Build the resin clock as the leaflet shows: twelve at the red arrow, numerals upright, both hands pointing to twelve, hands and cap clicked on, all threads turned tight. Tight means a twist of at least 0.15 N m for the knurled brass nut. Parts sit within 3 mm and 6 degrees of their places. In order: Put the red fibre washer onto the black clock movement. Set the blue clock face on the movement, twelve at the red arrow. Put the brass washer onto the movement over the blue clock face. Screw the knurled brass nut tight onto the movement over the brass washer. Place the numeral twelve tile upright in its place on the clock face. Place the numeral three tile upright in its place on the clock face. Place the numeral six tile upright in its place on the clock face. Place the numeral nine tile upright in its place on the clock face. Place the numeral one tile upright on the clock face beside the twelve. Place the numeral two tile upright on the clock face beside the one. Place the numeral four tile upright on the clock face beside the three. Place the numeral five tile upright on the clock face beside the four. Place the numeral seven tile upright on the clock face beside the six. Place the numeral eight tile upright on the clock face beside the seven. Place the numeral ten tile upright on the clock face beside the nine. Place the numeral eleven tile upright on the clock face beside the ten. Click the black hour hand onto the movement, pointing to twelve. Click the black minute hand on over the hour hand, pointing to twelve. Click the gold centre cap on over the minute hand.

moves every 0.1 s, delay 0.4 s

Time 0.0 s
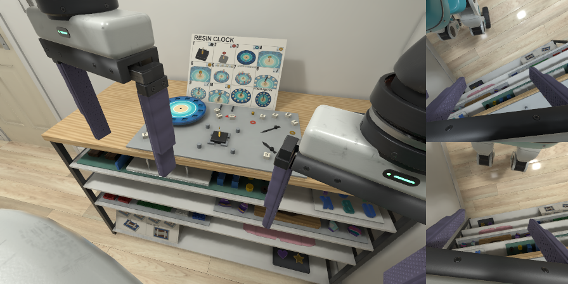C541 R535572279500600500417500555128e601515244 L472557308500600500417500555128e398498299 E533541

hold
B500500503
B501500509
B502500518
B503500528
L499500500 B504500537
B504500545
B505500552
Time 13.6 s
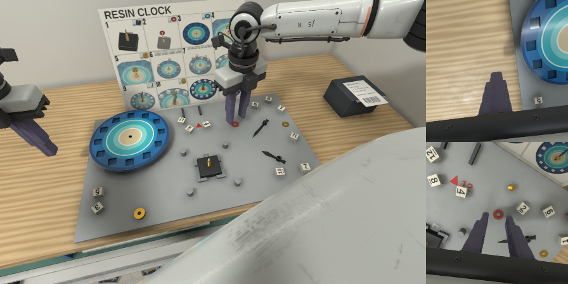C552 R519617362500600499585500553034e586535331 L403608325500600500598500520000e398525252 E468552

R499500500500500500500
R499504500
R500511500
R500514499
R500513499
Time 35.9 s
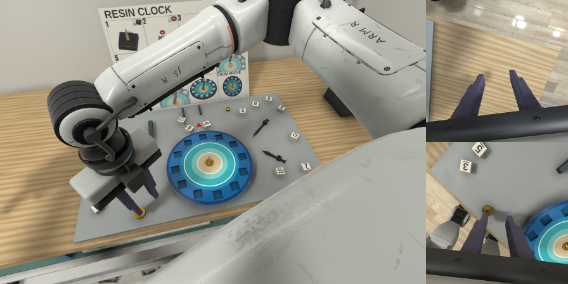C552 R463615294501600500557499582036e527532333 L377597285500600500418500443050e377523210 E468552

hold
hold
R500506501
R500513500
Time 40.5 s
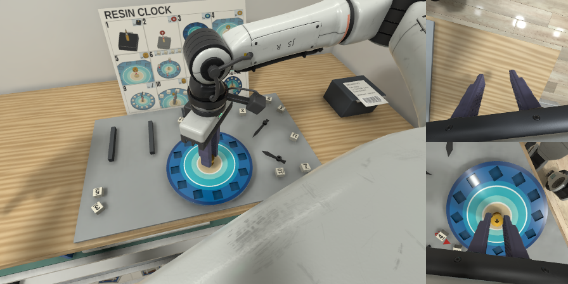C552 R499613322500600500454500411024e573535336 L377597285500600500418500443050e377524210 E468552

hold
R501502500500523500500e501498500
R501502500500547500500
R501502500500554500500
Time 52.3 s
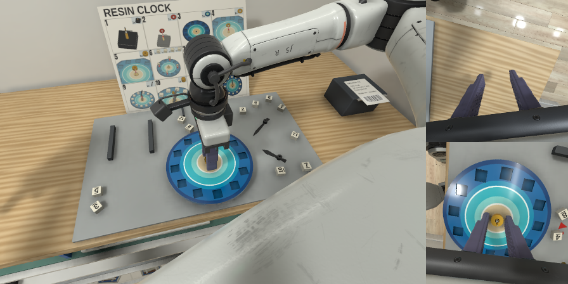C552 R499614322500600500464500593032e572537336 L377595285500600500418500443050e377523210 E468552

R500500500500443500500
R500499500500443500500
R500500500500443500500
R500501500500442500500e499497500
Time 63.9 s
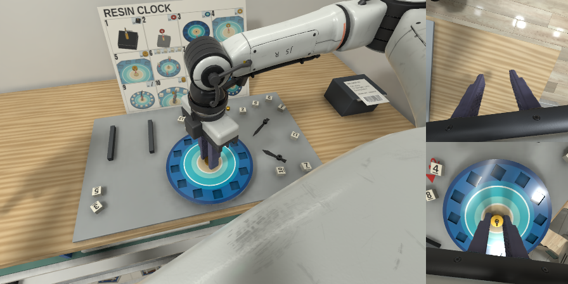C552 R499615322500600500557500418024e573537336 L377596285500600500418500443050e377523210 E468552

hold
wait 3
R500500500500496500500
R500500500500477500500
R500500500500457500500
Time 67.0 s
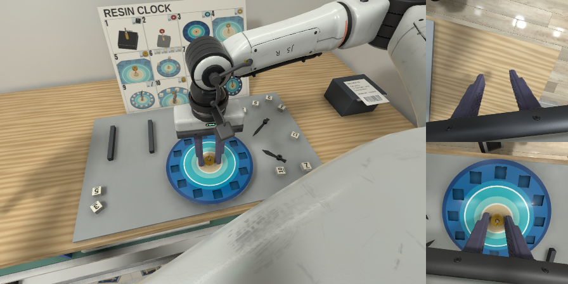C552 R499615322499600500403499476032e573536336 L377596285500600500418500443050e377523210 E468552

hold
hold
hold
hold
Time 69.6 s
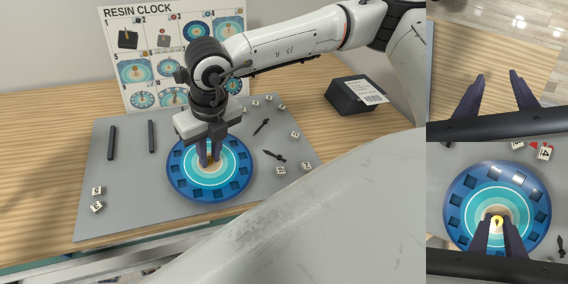C552 R499615322499600500589500546024e573537336 L377596285500600500418500443050e377523210 E468552

R500500500500521499500e500499501
R501500501500514499500 Le500503500
R501500501e499498500
Re501497500
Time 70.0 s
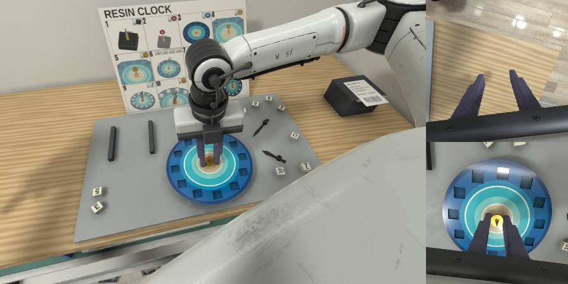C552 R499616322499600500599501513024e573538336 L377597285500600501418500443050e377524210 E468552

hold
R501500501500500500500
R501500501500505500500
R501500501500511500500
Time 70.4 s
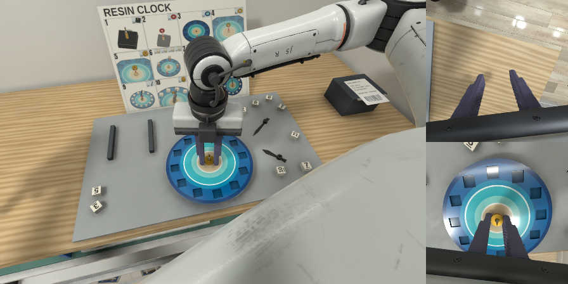C552 R499615322500600500600500497023e573537336 L377595285500600501418500443050e377524210 E468552

R501500500500513499500
R501500500500512499500
R501500500500508500500
hold
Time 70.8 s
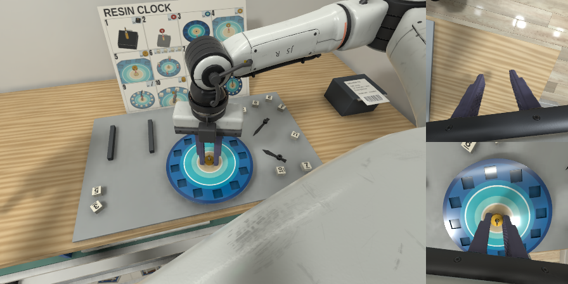C552 R499615322499600500600501491023e573537336 L377595285500600501418500443050e377524210 E468552

hold
R501500500500506499500
R501500500500512499500
R501500500500514500500
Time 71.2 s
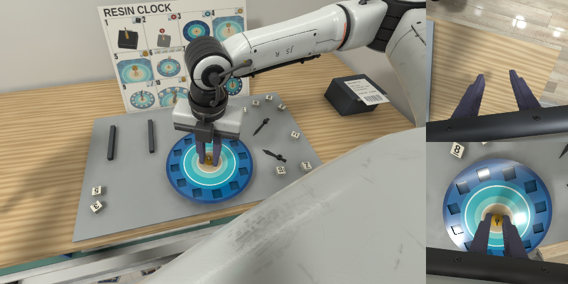C552 R499615322499600500597501477022e573537336 L377595285500600500418500443050e377524210 E468552

R501500500500513500500
R501500500500509500500
hold
hold
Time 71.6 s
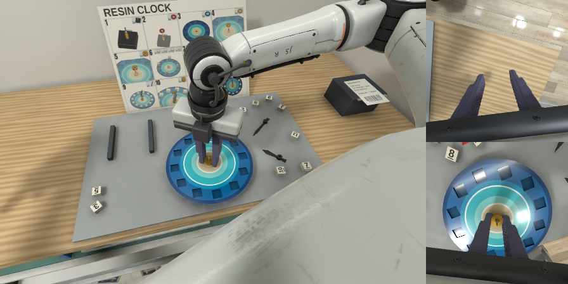C552 R499615322500600500594500466022e572537336 L377595285500600500418500443050e377524210 E468552

R501500500500507499500
R501500500500512499500
R501500500500514500500
R501500500500514500500
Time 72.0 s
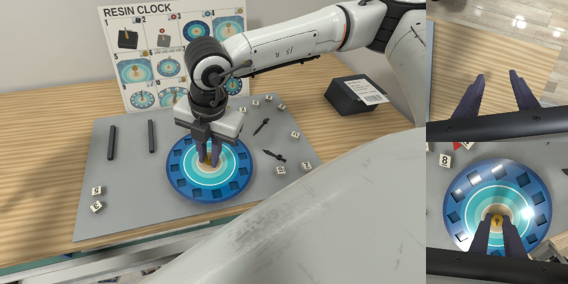C552 R499615322499600500590501457022e573537336 L377595285500600500418500443050e377524210 E468552

R502500500500510500500
hold
hold
R500500500500500500500
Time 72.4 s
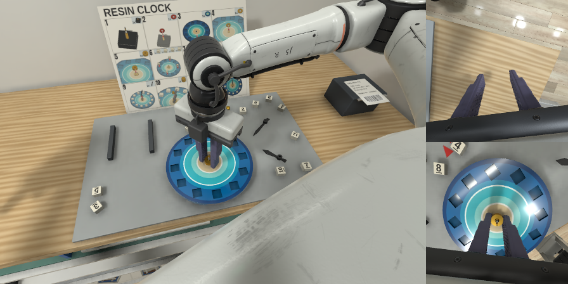C552 R499615322499600500583501444023e573538336 L377595285500600500418500443050e377524210 E468552

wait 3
R500500500500500500510
R500500500500500500509
hold
hold
R500499500
R501489500500501499500
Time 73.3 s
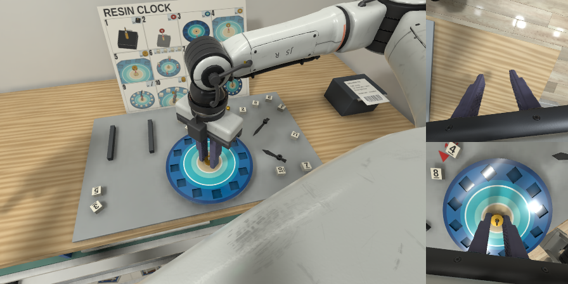C552 R499615322499600500580501440023e573538336 L377595285500600500418500443050e377524210 E468552

R501475501
R496469508500498500500
R490470519499495500500
R483484533499492500500
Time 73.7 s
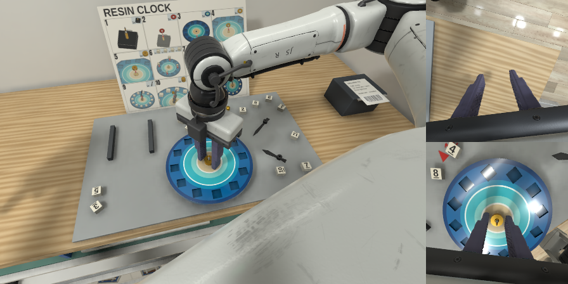C552 R499615322499600500580501440032e573538336 L377595285500600500418500443050e377524210 E468552

R477501545500490500500
R474511550500489500500
R473515552501488500500e472505503
R474519551501488500500e469506502
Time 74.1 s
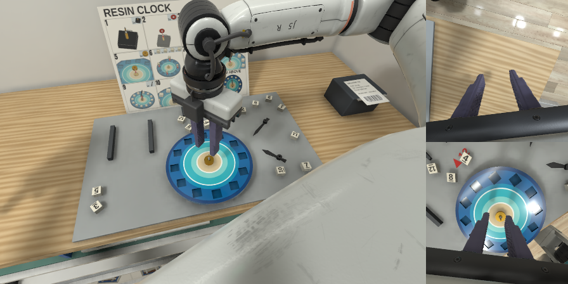C552 R497603326500600500581500442032e572533336 L377595285500600501418500443050e377524210 E468552

R475521549501489501500
R481522538502492501500
R489521525502495500500
R494513512
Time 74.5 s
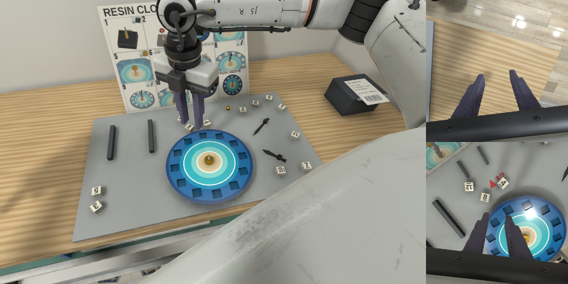C552 R485605350500600499591499458032e557535338 L377594285500600501418500443050e377523210 E468552

R498505504501499501500
R500501501
hold
R500501500
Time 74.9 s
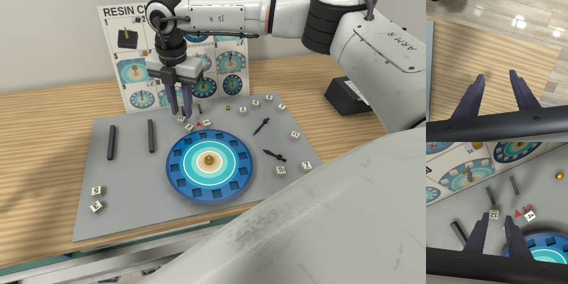C552 R479614364501600499595499468032e548539338 L377595285500600500418500443050e377524210 E468552

R500507500
R499514500500500500481
R499513500
R500507500
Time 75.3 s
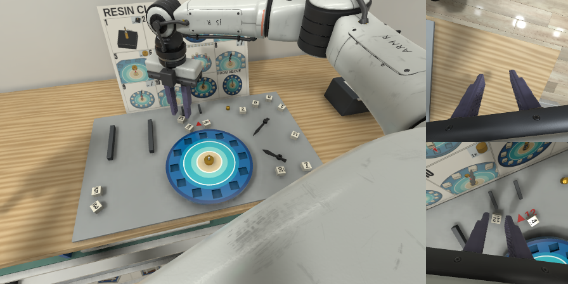C552 R478615365500600500595500469032e548540338 L377595285500600500418500443050e377524210 E468552

hold
hold
hold
R502491497500489500500
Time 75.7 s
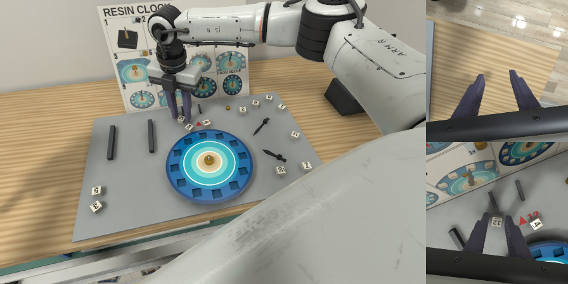C552 R478620365500600500595500469022e547542338 L377595285500600500418500443050e377524210 E468552

R504482495500476500490
R506480492500463500500
R507483489500452500500
R509487489500448500500
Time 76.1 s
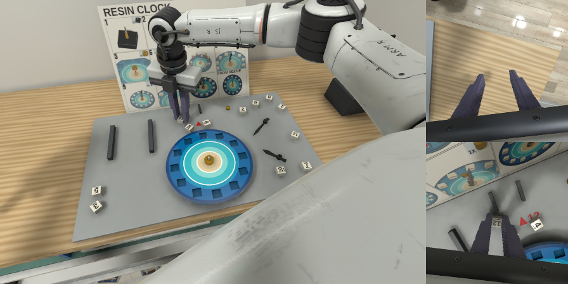C552 R478620365500600500596500471019e547542338 L377595285500600500418500443050e377524210 E468552

R509491489500447500500
R508493489500446499500
R508494489500446499500
R509495489499447500500e510496500
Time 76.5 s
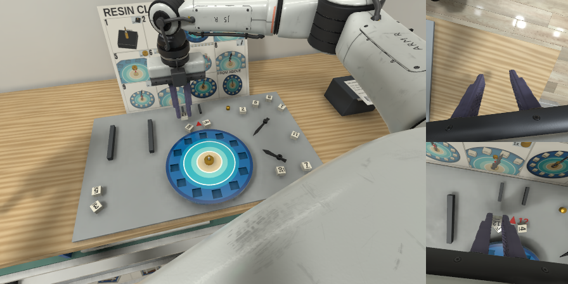C552 R481612361500600500595500532019e552539338 L377595285500600500418500443050e377524210 E468552

R509496489499447500500e512494499
R509498488500446500500
R509498489500446499500
R508498489500446499500
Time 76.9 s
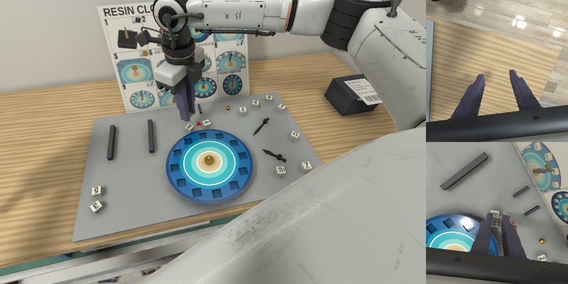C552 R485609356500600501541499591019e557538338 L377595285500600500418500443050e377524210 E468552

R509500489500446500500
R509501489499447500500
R508502489499447499500
R508504488500446499500e508499499
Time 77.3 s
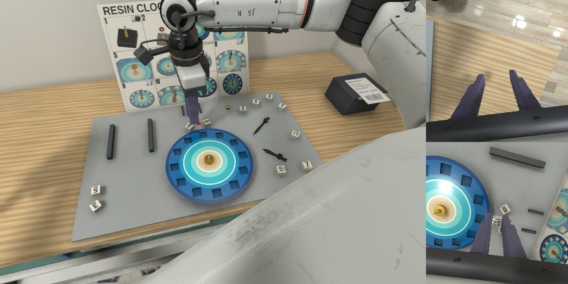C552 R488606351500600501460499592019e562535338 L377594285500600501418500443050e377523210 E468552

R508505489500448500500
R507508492500460500500
R504510495500473500500
R502506497499486500500
